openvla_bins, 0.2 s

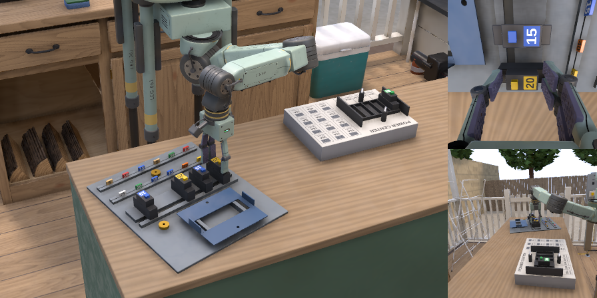R -20 33 1849, -1 83 56, -63 -44 64, 57. Base. Camera 2005, 2 -83 -56

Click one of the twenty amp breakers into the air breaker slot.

128 128 128 128 127 127 37 128 128 128
